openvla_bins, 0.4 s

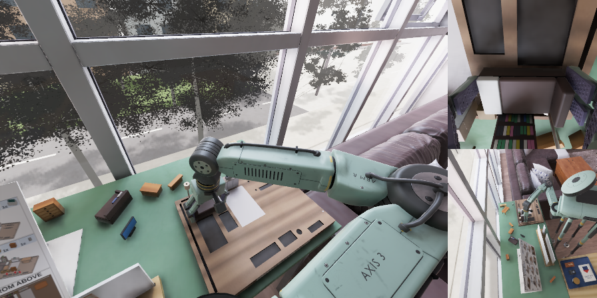R -53 193 559, -7 72 69, -87 30 -39, 105. Base. Head -4 37. Camera 531, 0 -80 -60

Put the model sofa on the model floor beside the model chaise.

128 119 121 128 128 128 222 128 128 128 128 128
